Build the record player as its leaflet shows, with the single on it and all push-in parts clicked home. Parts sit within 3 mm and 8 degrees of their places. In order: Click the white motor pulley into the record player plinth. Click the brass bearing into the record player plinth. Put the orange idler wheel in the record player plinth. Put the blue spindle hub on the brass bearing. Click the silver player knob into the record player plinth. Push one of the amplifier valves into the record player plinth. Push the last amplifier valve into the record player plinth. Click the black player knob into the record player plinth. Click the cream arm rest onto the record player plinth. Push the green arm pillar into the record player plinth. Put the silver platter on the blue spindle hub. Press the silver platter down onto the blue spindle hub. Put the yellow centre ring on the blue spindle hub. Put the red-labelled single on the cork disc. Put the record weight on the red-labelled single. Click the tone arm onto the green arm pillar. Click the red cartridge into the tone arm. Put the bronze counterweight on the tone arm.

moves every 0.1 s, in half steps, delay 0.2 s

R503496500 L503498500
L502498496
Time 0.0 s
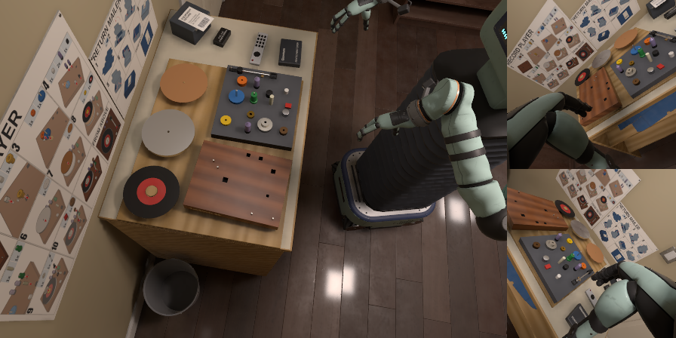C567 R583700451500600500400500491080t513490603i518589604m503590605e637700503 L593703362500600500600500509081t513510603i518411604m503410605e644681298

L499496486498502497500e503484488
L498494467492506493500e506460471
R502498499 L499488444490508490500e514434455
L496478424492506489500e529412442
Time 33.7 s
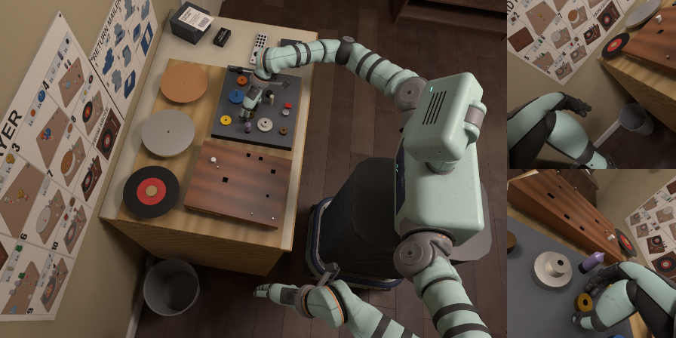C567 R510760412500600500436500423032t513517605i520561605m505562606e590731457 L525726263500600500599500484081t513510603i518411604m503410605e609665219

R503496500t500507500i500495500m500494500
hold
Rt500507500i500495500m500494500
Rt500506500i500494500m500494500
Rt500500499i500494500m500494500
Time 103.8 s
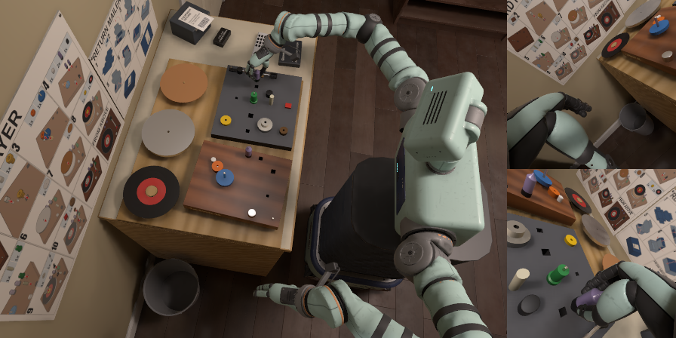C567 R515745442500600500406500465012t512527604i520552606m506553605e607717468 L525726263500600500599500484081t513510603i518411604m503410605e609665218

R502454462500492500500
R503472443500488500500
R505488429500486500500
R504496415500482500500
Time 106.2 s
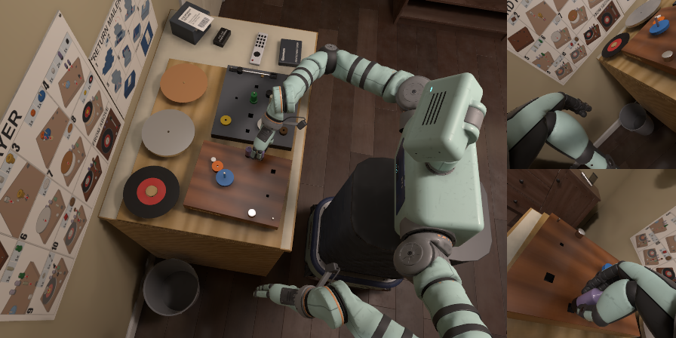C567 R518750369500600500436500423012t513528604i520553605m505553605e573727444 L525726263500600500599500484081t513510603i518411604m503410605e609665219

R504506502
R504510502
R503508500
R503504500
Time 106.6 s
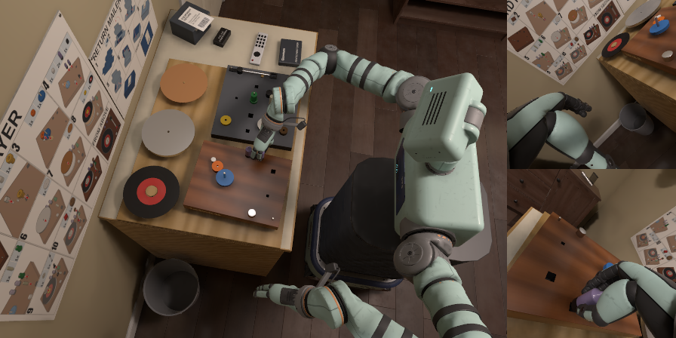C567 R518751369500600500436500423012t513528604i520553605m505553605e574727444 L525726263500600500599500484081t513510603i518411604m503410605e609665219

hold
hold
R501510502
R501518502
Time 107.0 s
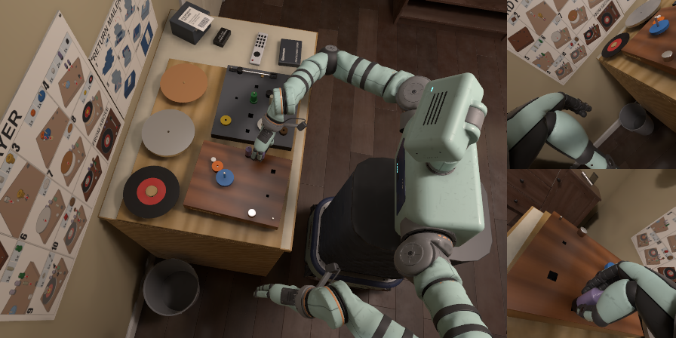C567 R518752369500600500436500423012t513527604i520552605m505552605e574728444 L525726263500600500599500484081t513510603i518411604m503410605e609665219

R501520502
R501524502
R500524503500500497500
hold
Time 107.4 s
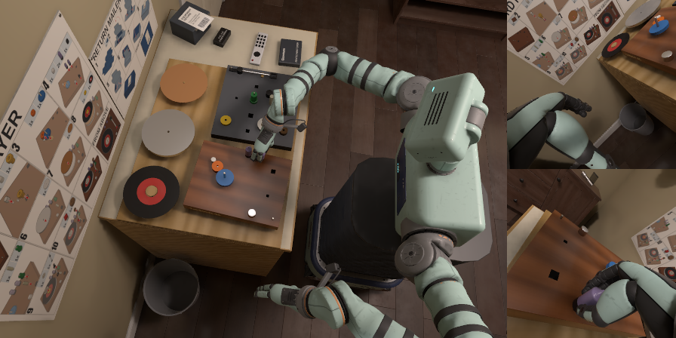C567 R518753369499600500436499423012t513527604i520552605m505552604e574729444 L526726262500600500599500484081t513510603i518411604m503410605e609665219

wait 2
R501510502
R501506502
R503504500
hold
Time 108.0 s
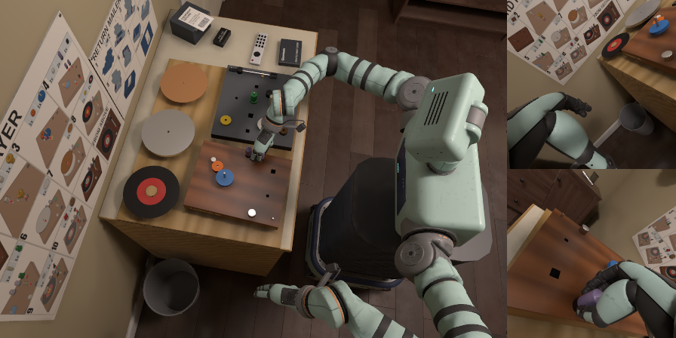C567 R518754369500600500436500423012t513526604i520551605m505552604e574730444 L525726263500600500599500484081t513510603i518411604m503410605e608665218

hold
hold
R503502500t501516495i499493498m500494498
R503496500t501513497i499495499m500495499
R503494500t501510497i499496499m500496499
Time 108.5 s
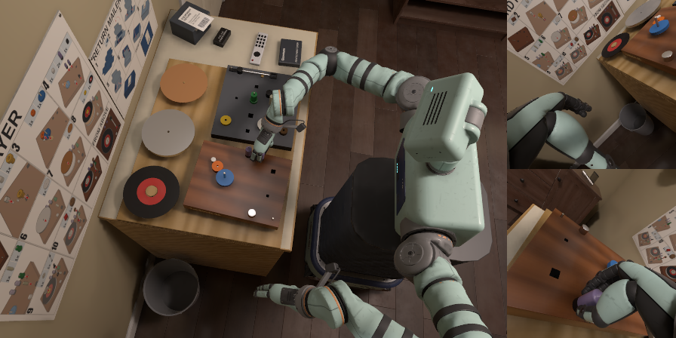C567 R518754369500600500436500423012t513526604i520551605m505552604e574729444 L525726263500600500599500484081t513510603i518411604m503410605e609665219

R503492500t501509498m500497499
R503492500t501508498i500496499
Rt501507498i500497499m501497499
hold
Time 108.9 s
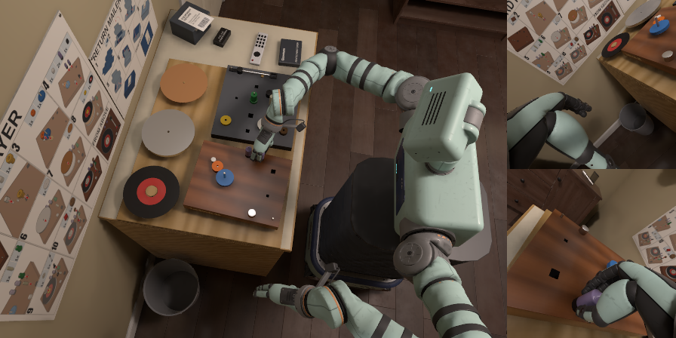C567 R518753369501600500436500423014t513526605i520552605m505552605e574729444 L525726263500600500599500484081t513510603i518411604m503410605e609665219

Rt500506498m500498499
Rt500505499i499497499m500498499
Rt500502500i500499500m500499500
Rt500499500i500501500m500501500
Rt500499500
Rt500498500i500502500m500502500
Rt500498500i500503500m500502500
Rt500494500i500506500m500506500
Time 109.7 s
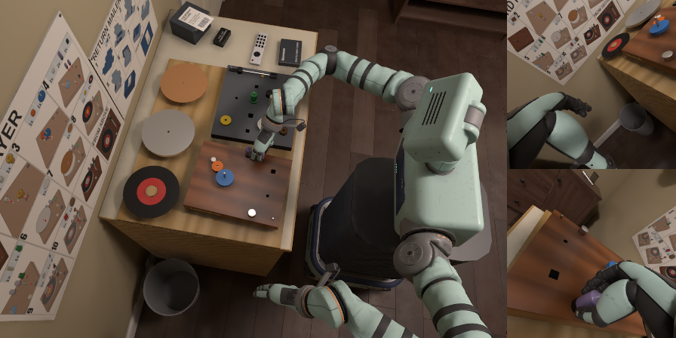C567 R518753369501600500436500423017t512524605i520553605m505554605e574728444 L525726263500600500599500484081t513510603i518411604m503410605e609665219

Ri500506500
hold
hold
hold
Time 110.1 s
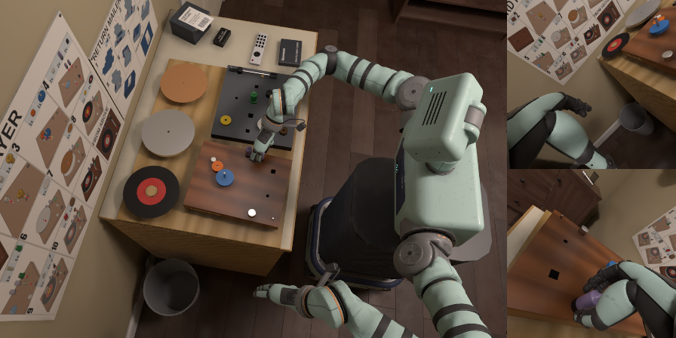C567 R518753369501600500436500423028t512519605i520559605m505560605e574728444 L525726263500600500599500484081t513510603i518411604m503410605e609665219

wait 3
R501494502
R501482502
R501466502
R502450503e492478499
R504442509500502500500
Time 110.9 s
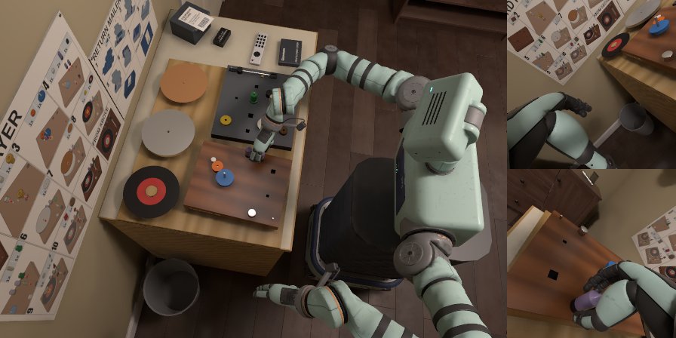C567 R518751369501600500436500423030t512518605i521560605m505561605e574728444 L525726263500600500599500484081t513510603i518411604m503410605e609665219

R507450527500506500500
R508462548500510500500
R512480568500516500500
R514492584500520500500
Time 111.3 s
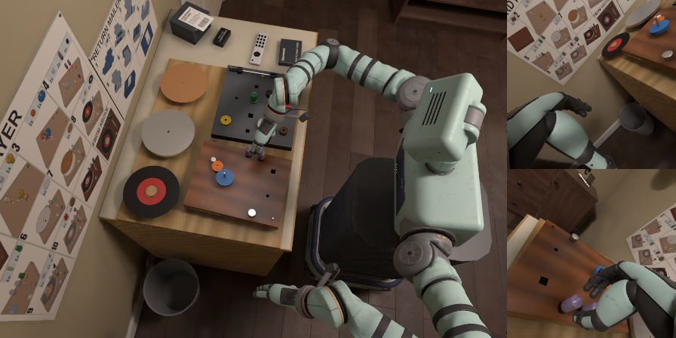C567 R519741372500600500435500424030t512518605i521560605m505561605e574721446 L525726263500600500599500484081t513510603i518411604m503410605e609665219

R515496595500522500500
R517498604500524500500
R516498607500524500500
R516498607502524499500e570488538
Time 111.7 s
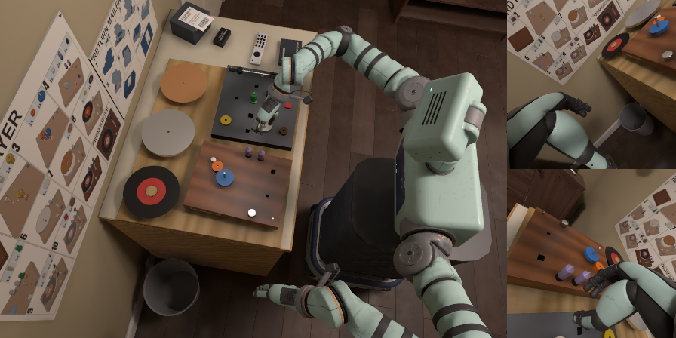C567 R521738390500600500425500434030t512518605i521560605m505561605e585718457 L525726263500600500599500484081t513510603i518411604m503410605e609665219

R515498605502524499500e568486532
R516498603500524500500e567482528
R515498591500522500500
R513504575502518499500
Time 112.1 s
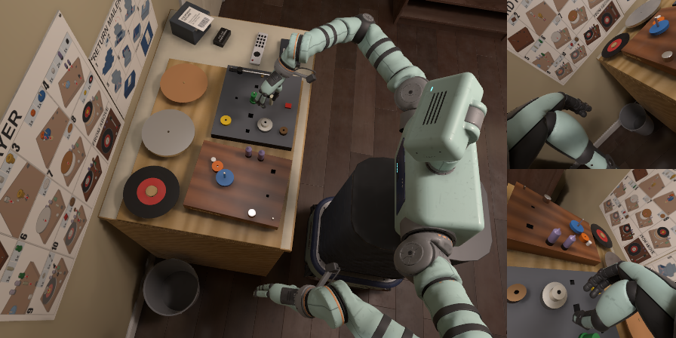C567 R524739413500600500414500449030t512518605i521560605m505561605e601714466 L525726263500600500599500484081t513510603i518411604m503410605e609665219

R510520557502514499500
R508534541503510500500
R505540524501506502500
R503538508500502500500
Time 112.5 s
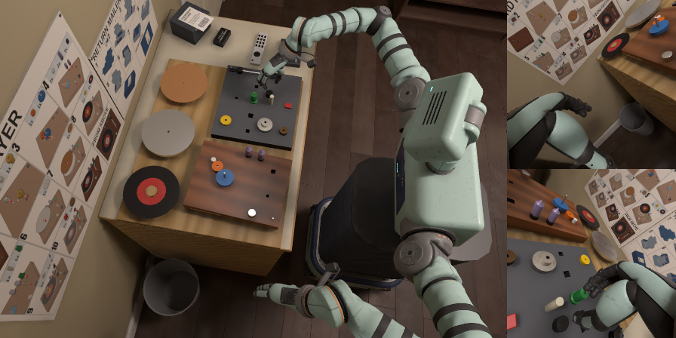C567 R526741430500600499408500462030t512518605i521560605m505561605e613711470 L525726263500600500599500484081t513510603i518411604m503410605e609665219

R503522500
hold
R502498499
hold
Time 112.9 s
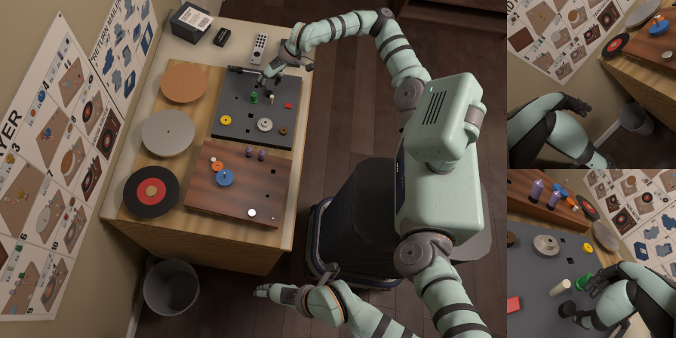C567 R527749434500600500407500464030t512518605i521560605m505561605e615713471 L525726263500600500599500484081t513510603i518411604m503410605e609665219

R502500499
R502518499
R502538496
R502544496
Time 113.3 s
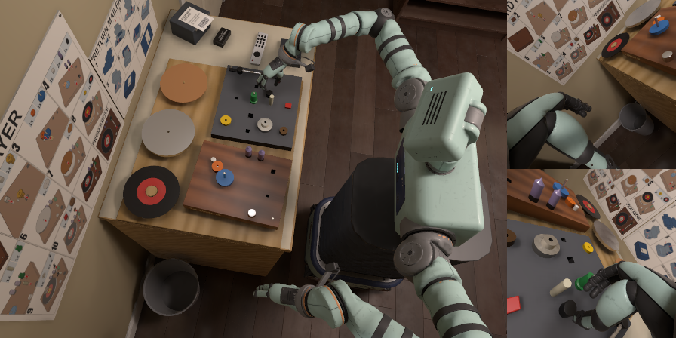C567 R527750434500600500407500464030t512518605i521560605m505561605e615713471 L525726263500600500599500484081t513510603i518411604m503410605e609665219

R502538499
R503518500
R503504500
hold
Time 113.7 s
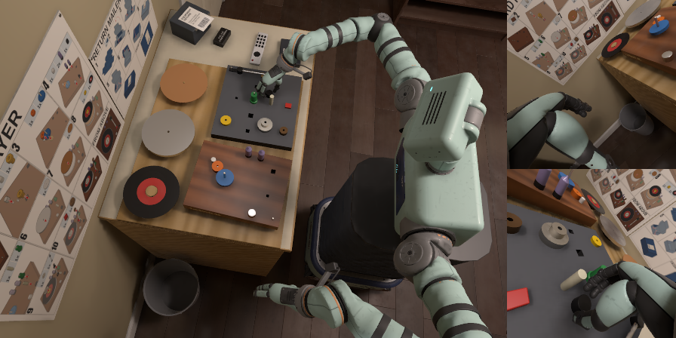C567 R527759433501600500407500464030t512518605i521560605m505561605e616718470 L525726263500600500599500484081t513510603i518411604m503410605e609665219

R502496499
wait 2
Rt500507500i499495500m500495500
hold
Rt500507500i500495500m500495500
Rt500506500i500495500m500495500
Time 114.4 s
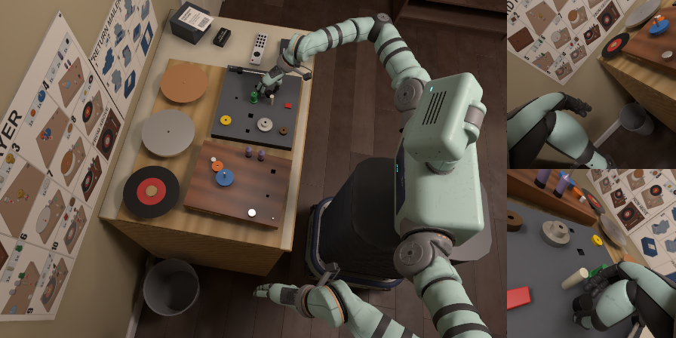C567 R527759433500600500407500464028t512519605i520560605m505560605e616718470 L525726263500600500599500484081t513510603i518411604m503410605e609665219

Rt500501500i500499500m500499500
Rt501505498i500498499m500498499
Rt501509497i499497499m500497498
hold
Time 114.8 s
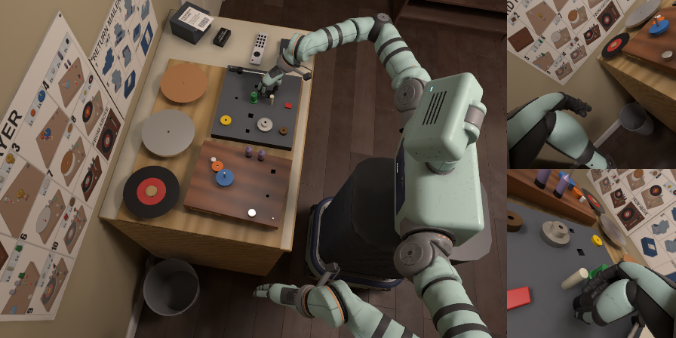C567 R527759433500600500407500464019t512523605i520555606m505556606e616718470 L525726263500600500599500484081t513510603i518411604m503410605e609665219

R502486499i499496499m500496499
R502468499
R503448500m500495499
R503430500
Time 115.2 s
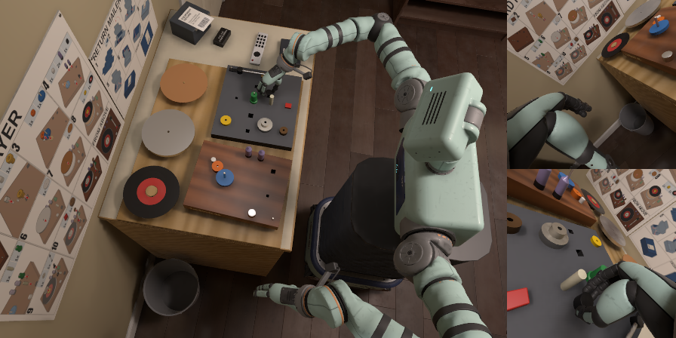C567 R526757433500600500407500464018t513525604i520556605m505556605e616718470 L525726263500600500599500484081t513510603i518411604m503410605e609665219

R501424494
R501430487500502500500
R503448473
R502466456500502500500
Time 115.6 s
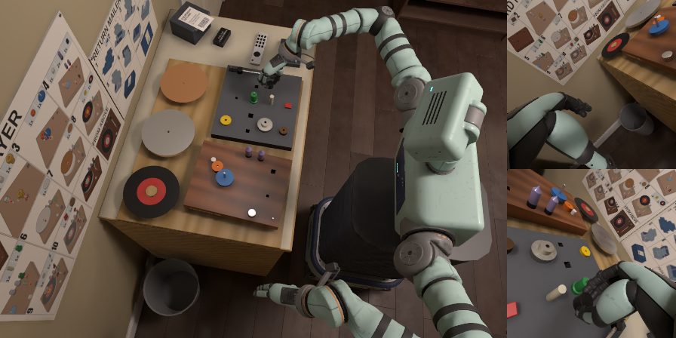C567 R526743432500600500407500464018t513525604i520555605m505555606e615711470 L525726263500600500599500484081t513510603i518411604m503410605e609665219

R501480437500504500500
R499490421500506500500
R501496410498506501500
R502498402498506501500
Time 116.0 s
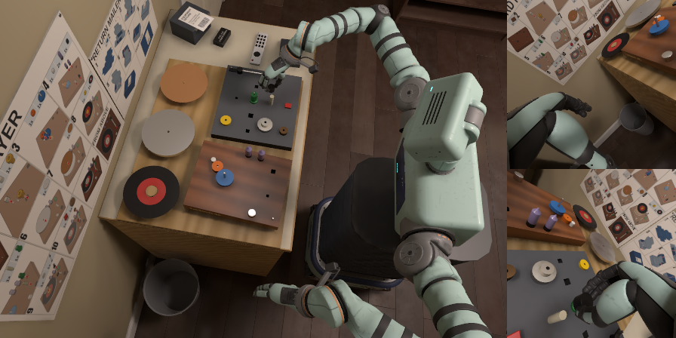C567 R526737421501600500406501467018t513525604i520555605m505555606e609709469 L525726263500600500599500484081t513510603i518411604m503410605e609665219

R501496397500506500500
R500496396500506500500e418514459
R500498396498506501500e417512452
R501498397498506501500e420504445
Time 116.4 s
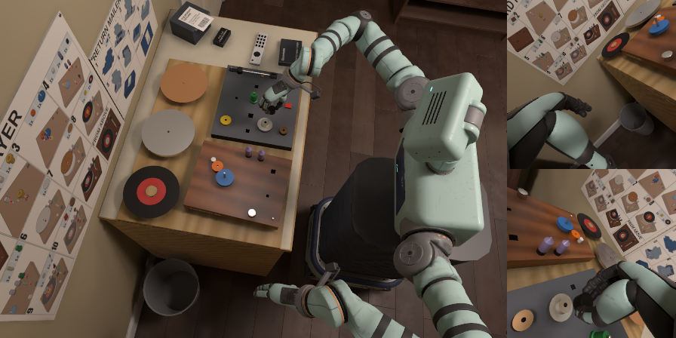C567 R526737400500600501404501472018t513525604i520555605m505555606e596710464 L525726263500600499599500484081t513510603i518411604m503410605e609665219

R501496397498508501500e421496436
R503496396498508501500e424492430
R504496398499506498500e428490426
R503496399499506498500
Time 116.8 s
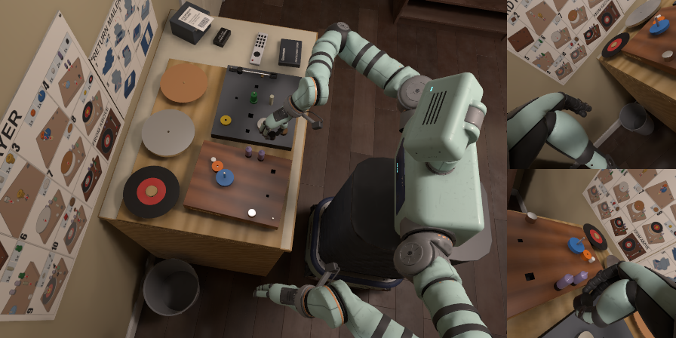C567 R526737376500600500403500477018t513525604i520555605m505555606e578711452 L525726263500600499599500484081t513510603i518411604m503410605e609665219

R500496398498506501500
R500496398498506501500
R503496399498506501500
R503498399498506501500e463488403
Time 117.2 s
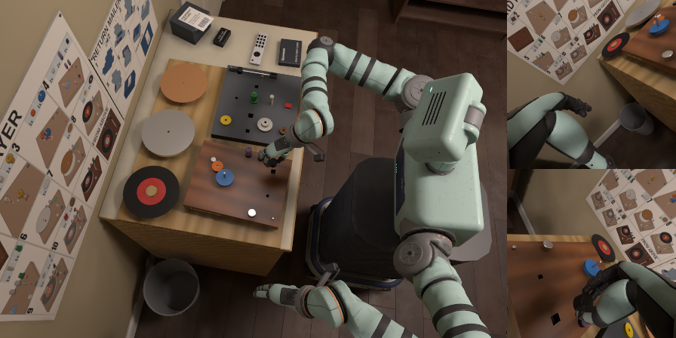C567 R526737354500600500402501482017t513525604i520555605m505555606e563707433 L525726263500600500599500484081t513510603i518411604m503410605e609665219

R502498404498506501500e472492404
R502496412498506501500e481492410
R502502424497506500500e488498422
R502512439e494508438
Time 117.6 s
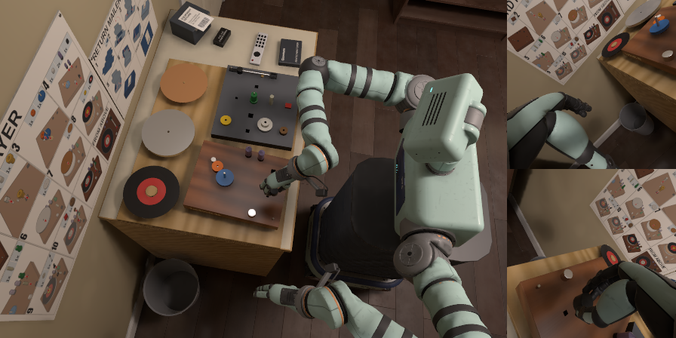C567 R526737331500600501401500487017t513525604i520555605m505555606e555702411 L525726262500600500599500484081t513510603i518411604m503410605e609665219

R502528459498502501500t499507498m500495498e497522455
R502544476e498534474
R503550490e499540488
R502544499e500536497
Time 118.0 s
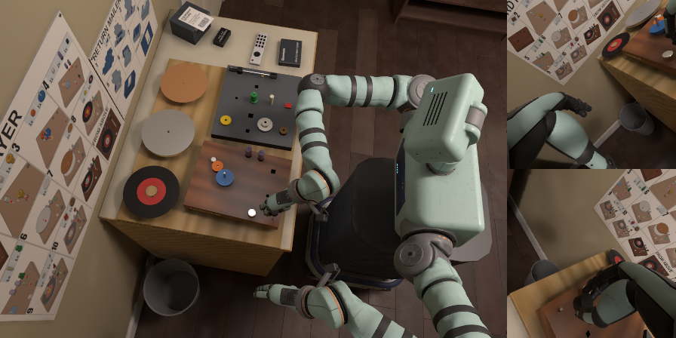C567 R526742319500600501401501490018t512525604i520555605m505555606e553703397 L525726262500600500599500484081t513510603i518411604m503410605e609665219

R503530500e500526500
R504512502e500514500
hold
hold
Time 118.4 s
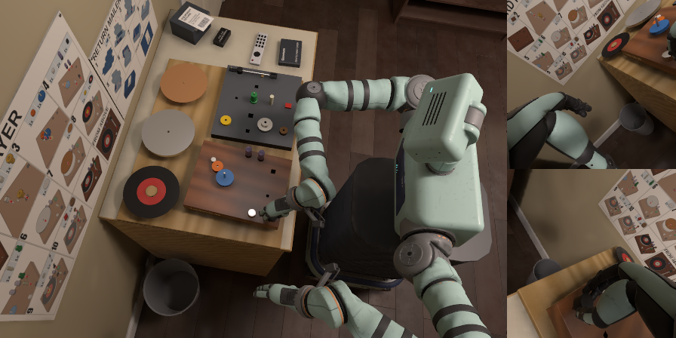C567 R526751318500600500401500489018t512525604i520555605m505555605e553710396 L525726263500600500599500484081t513510603i518411604m503410605e609665219

hold
Rt501508498
hold
R501496504
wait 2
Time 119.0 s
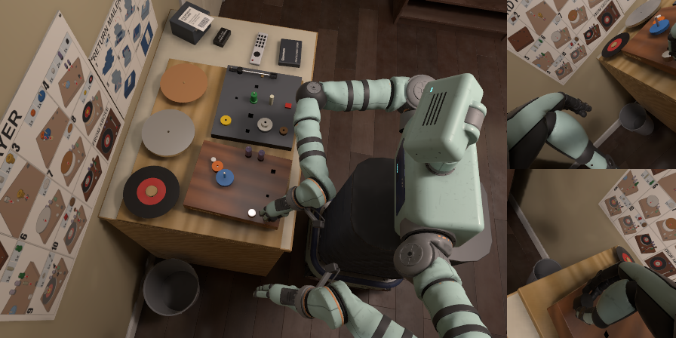C567 R526751318500600500401500489018t512525604i520555605m505555605e553710396 L525726263500600500599500484081t513510603i518411604m503410605e609665219

hold
R502502499
R502508496
R503514498
R503514500
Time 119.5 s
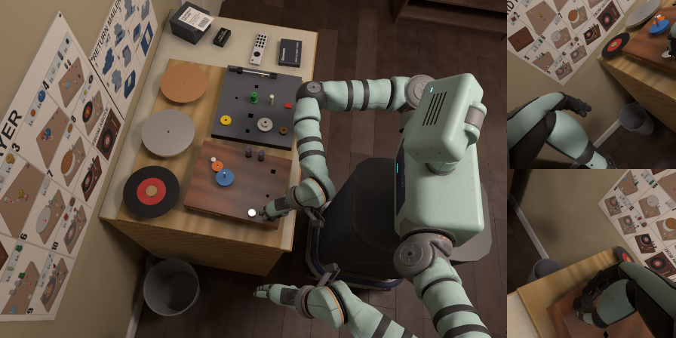C567 R526751318500600500401500489018t512525604i520555605m505555605e553710396 L525726263500600500599500484081t513510603i518411604m503410605e609665219

R504512502
hold
hold
hold
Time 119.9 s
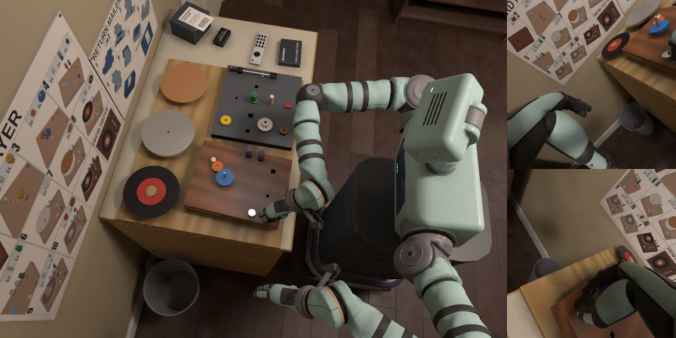C567 R526754318500600500401500489017t512525604i520555605m505555605e553712396 L525726263500600500599500484081t513510603i518411604m503410605e609665219

Rt501504499i500498499m500498499
Rt501500500i500501500m500499500
Rt500499500m500501500
Rt500499500i500502500m500502500
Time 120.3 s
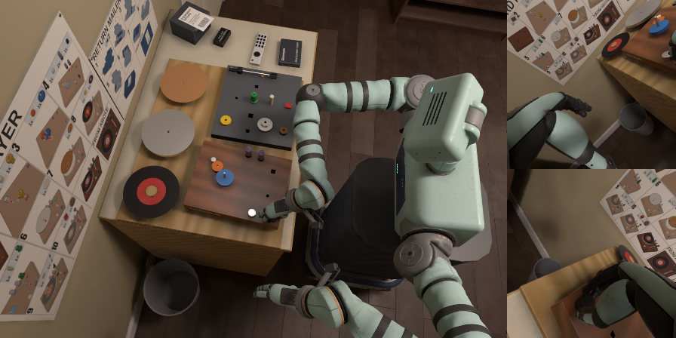C567 R526754318500600500401500489017t512524604i520554605m505555605e553712396 L525726263500600500599500484081t513510603i518411604m503410605e609665219

Rt500498500i500503500m500503500
Rt500497500i500503500m500503500
Rt500496500i500503500m500504500
Rt501497500i500502500
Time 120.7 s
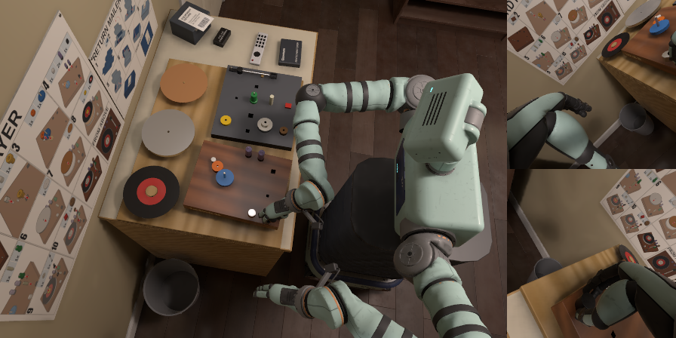C567 R526755318500600500401500489022t511522604i520557605m505557605e553712395 L525726262500600500599500484081t513510603i518411604m503410605e609665219

Rt501498500i500502500
hold
hold
hold
R501490502
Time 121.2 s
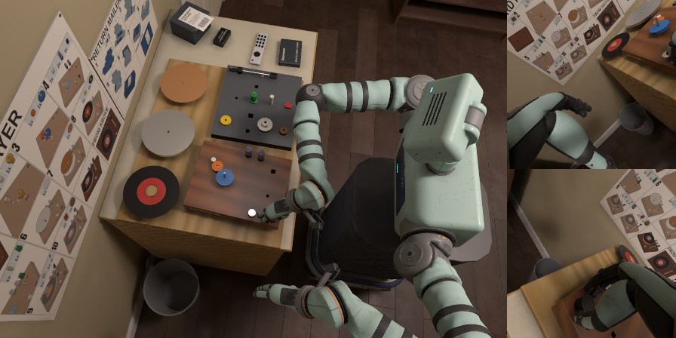C567 R526755318500600500401500489029t512519604i520560605m505561605e553712395 L525726263500600500599500484081t513510603i518411604m503410605e609665219

R501476502
R493474500
R479482498
R474494499500502500500
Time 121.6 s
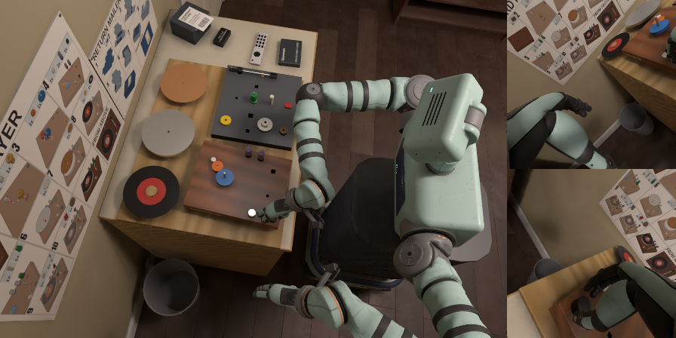C567 R526752318500600500401500489029t512519604i520560605m505561605e553711395 L525726263500600500599500484081t513510603i518411604m503410605e609665219

R480502500
R489510498
R497514500
R502518503
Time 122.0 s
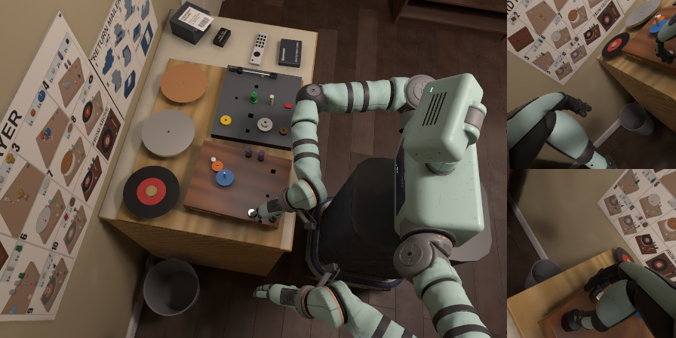C567 R521752317501600500400501490029t512519604i520560605m505561605e553711394 L525726262500600500599500484081t513510603i518411604m503410605e609665219

R502526503t501500500
R498530501
R494530502
R494528502t502498502
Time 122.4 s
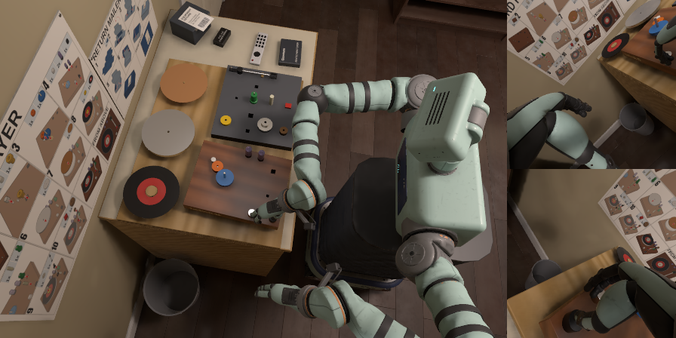C567 R521752317501600499401501490028t511519603i520560605m505561605e553712394 L526726263500600500599500484081t513510603i518411604m503410605e608665218

R499528498t503499502
R502528499t503500502
R507528502t504501502
R506528505t505501502
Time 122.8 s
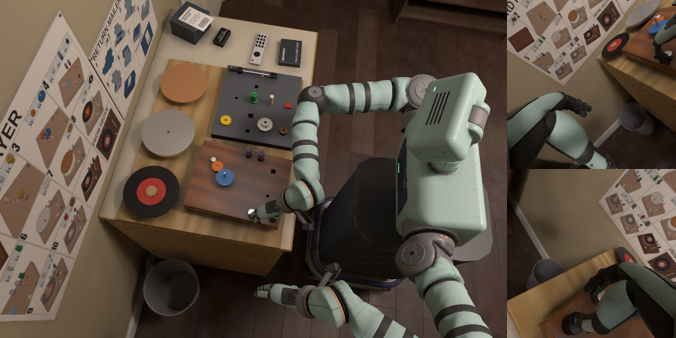C567 R521752316502600499401502490031t510517604i520560605m505561605e553712393 L526726263500600500599500484081t513510603i518411604m503410605e608665218

R505528506
R500530507t505498502
R495530506t504497502
R495520504t503496502
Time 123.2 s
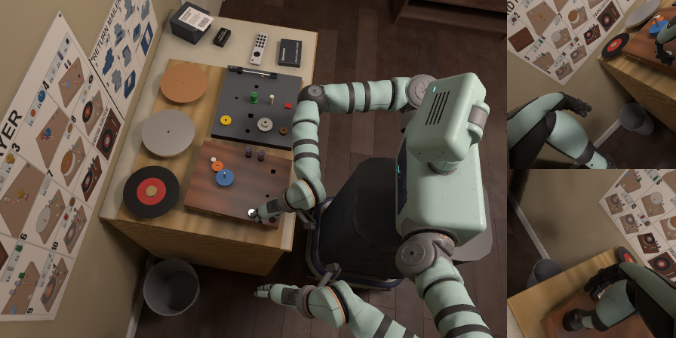C567 R521752317502600499401502490027t512521604i520560605m505561605e553712394 L526726263500600500599500484081t513510603i518411604m503410605e608665218

R497504500
R504494499
R514490499
R526490501t502499500
